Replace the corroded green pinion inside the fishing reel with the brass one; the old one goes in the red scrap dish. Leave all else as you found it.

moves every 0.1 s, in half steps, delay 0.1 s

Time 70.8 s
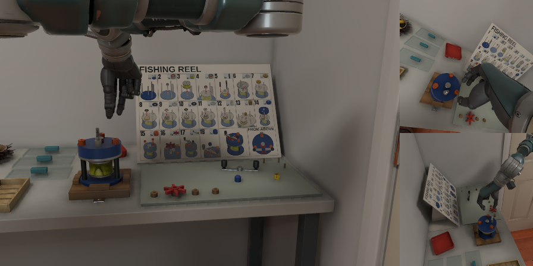C515 R455543462492600495503505600033t515518625i524566625m506565625r490540566l479540559e526489391

Rt500506500i500495500m500495500
Rt500506500i500495500m500495500
Rt500506500i500495500m500495500
Rt500506500i500496500m500496500
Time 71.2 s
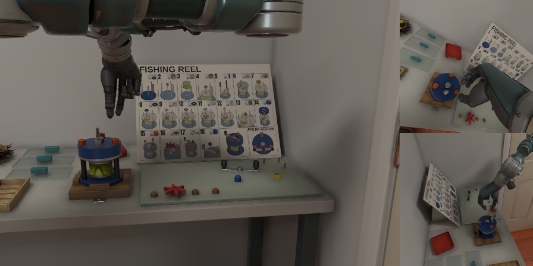C515 R455543462492600495503505600019t515525625i524559626m506559625r490540566l479540559e526489391

Rt500507500i500497500
Rt500506500
Rt500506500
Rt500502500m500499500
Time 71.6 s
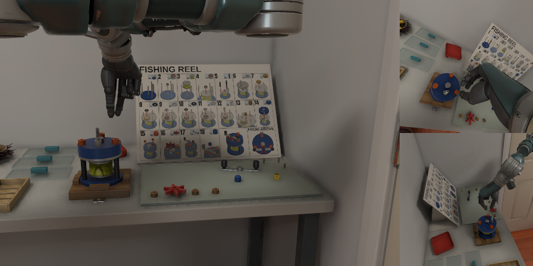C515 R455543462492600495503505600008t515533625i524556626m506556625r490540566l479540559e526489391

R499500497498524499500t501510497i499496498m500496498r500500499l500500499
R499504497495568496500t500503500i499500500m500501500r500499500l500499500
R498508499491604494500i500501500m500501500r500500501
R497508501491620494500t499498501m500502501r500500501
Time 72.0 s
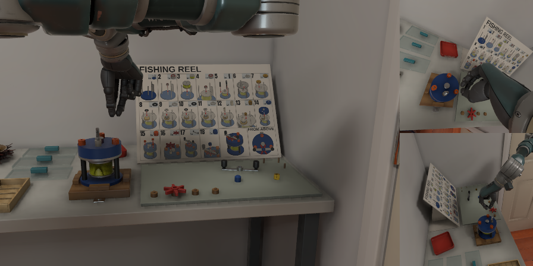C515 R456543462491600495523507597000t516540624i523554625m506554624r490540566l479539559e524490395

R499508502490622492500e424506592
R501508498490622492500e423482585
R501508498490620492500r500500499
R501506498490622492500
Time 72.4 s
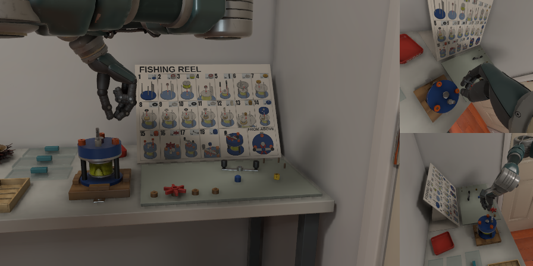C515 R455545463491600496592510538003t515538625i524556625m506556625r490540567l479539560e507489417

R501506496491596494500
R501500498495552496500
Re484418507
Re490426503
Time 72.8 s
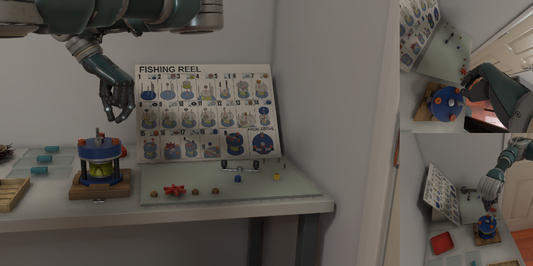C515 R456546463492600496599507485003t515538624i524556625m506556625r490540566l479539559e500488422

Re491428501
hold
hold
hold
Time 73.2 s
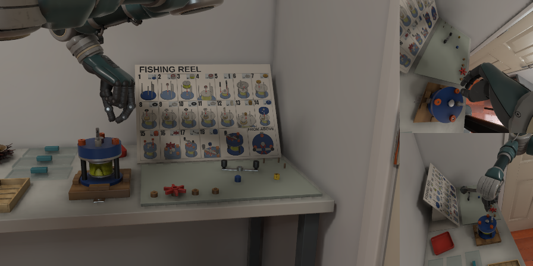C515 R456546463492600496599507485003t515538624i524556625m506556625r490540566l479539559e499479422

hold
hold
hold
R497502497496546499500e473472513
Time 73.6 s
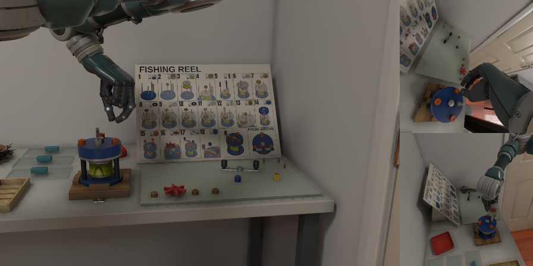C515 R456546463492600496599507485003t515538624i524556625m506556625r490540566l479539559e499479422

R500506496493594495500e455456521
R499506497492620493500e460472518
R499508497491620494500
R501510496491620496500
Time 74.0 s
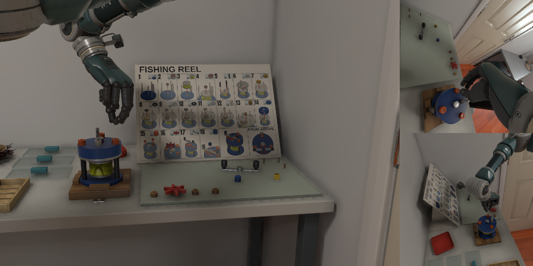C515 R455548462492600496571502430003t515538624i524556625m506556625r490540566l479539559e492474426

R502510494491620496500
R500510494491620494500e530522484
R499506493491612494500e536516480
R498504495494572498500
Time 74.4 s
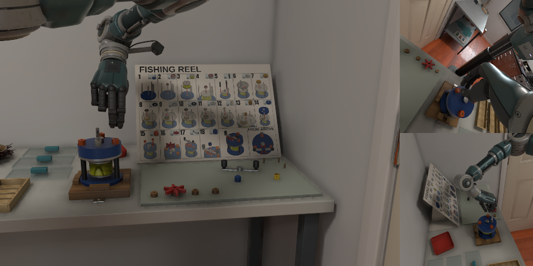C515 R456550462492600496495495400003t515538624i524556625m506556625r490540566l479539559e497479423

R498500495498530499500
hold
hold
hold
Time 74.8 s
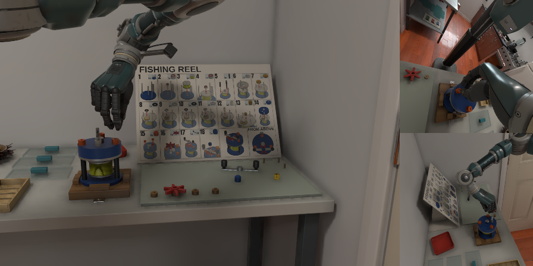C515 R456550462492600496473494404003t515538624i524556625m506556625r490540566l479539559e499480422

R499500497
hold
hold
hold
R497502497496546499500
